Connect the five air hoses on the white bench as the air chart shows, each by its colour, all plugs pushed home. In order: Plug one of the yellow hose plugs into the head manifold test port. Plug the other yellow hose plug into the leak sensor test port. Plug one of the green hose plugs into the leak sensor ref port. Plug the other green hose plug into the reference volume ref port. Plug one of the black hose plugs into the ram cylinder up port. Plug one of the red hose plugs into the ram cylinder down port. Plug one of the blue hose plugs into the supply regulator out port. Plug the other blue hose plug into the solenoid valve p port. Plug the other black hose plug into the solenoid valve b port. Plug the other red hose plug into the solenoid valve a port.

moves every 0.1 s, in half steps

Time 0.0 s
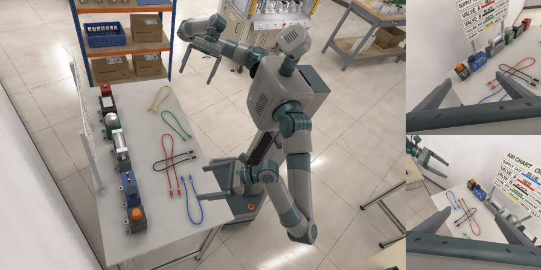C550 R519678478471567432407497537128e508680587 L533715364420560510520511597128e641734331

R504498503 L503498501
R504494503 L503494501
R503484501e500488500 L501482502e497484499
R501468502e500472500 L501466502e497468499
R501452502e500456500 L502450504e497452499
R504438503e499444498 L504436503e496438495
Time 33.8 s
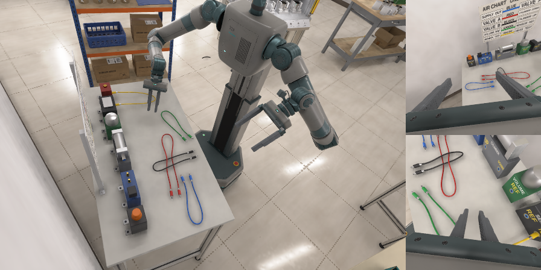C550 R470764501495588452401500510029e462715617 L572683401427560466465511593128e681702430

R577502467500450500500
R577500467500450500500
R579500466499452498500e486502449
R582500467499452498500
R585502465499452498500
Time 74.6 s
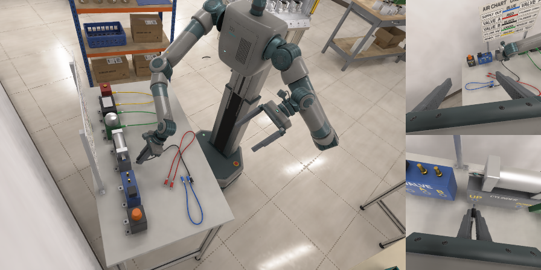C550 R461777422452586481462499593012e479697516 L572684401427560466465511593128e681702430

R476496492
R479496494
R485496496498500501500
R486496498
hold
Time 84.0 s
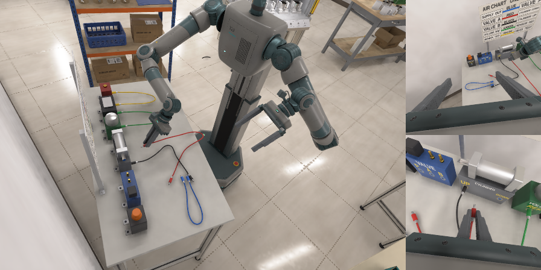C550 R468767442457585469442501582012e459697538 L572684401427560466465510593128e681702430

R420524600500542500500
R426540581501534502500
R442550551501522502500
R459550525
R478536509
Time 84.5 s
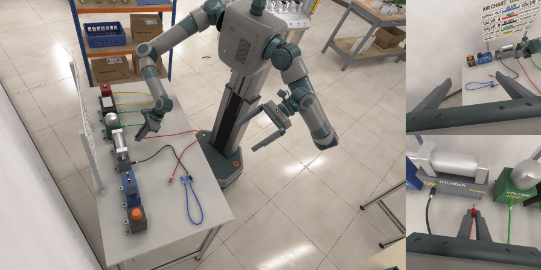C550 R454776456451585480462500592012e456700547 L572683401427560466465511593128e681702430

R490518503500502500500
R496504502
hold
hold
hold
R485498496
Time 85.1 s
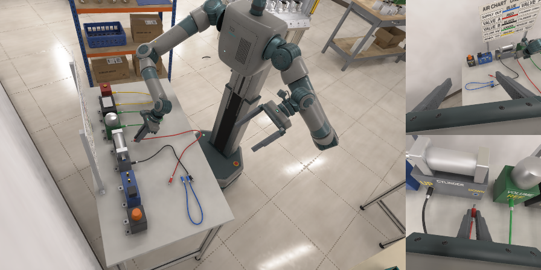C550 R453777456451585480462500593012e457701547 L572683401427560466465511593128e681702430

R471498490
R461498488
R461498488
R469498491
R474496493
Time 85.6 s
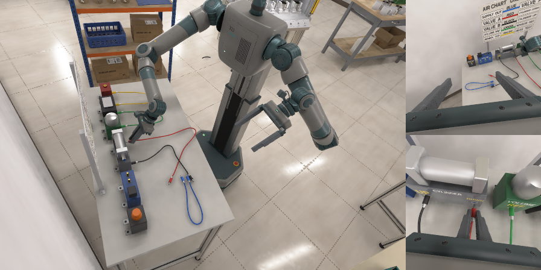C550 R446777453451585480462500593012e457700547 L572683401427560466465511593128e681702430

R482496495498500501500
R485496496
hold
hold
R492498502
hold
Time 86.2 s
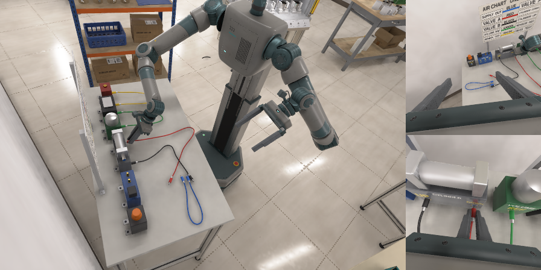C550 R444777452451585480462500593012e456699546 L572683401427560466465511593128e681702430

hold
R484498499499500503500
R475496494
R470496493
R470496493498500505500
R471496494
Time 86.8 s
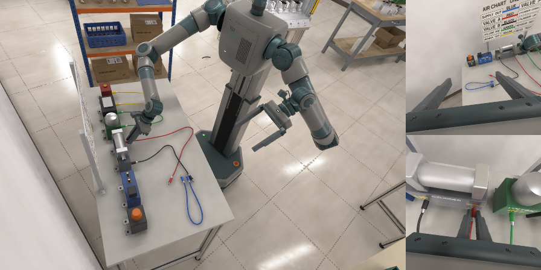C550 R443777452452585480462500592012e456699546 L572683402427560466465511593128e681702430

hold
hold
hold
R488498499499502503500
R496500502
R502500504498500501500
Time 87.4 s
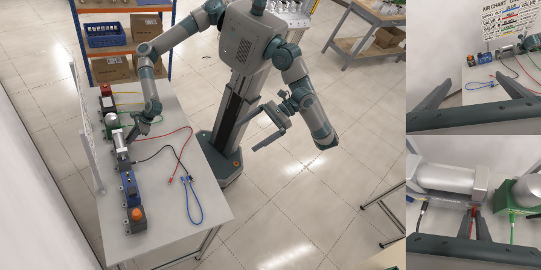C550 R442777451451585480462500593012e456699546 L572683401427560466465511593128e681702430

R504500505498500501500
R505500506
hold
hold
hold
